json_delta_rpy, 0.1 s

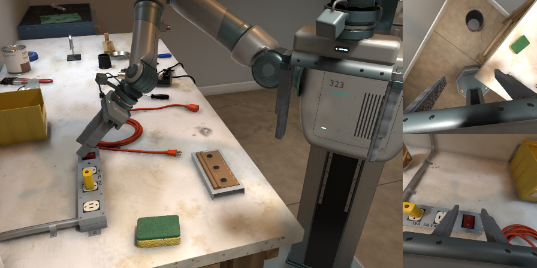R 447 -658 978, 50 -49 -71, -70 -71 0, 58. L 522 -23 1223, 0 0 -100, 0 -100 0, 128. Camera 1028 24 1510, -76 -40 -51, -47 88 1

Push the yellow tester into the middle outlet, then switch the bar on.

{"right": {"position": {"x": 0.0, "y": 0.0, "z": -1.5}, "rotation": {"roll": -0.2, "pitch": -0.1, "yaw": 0.0}, "grip": 0.14}}
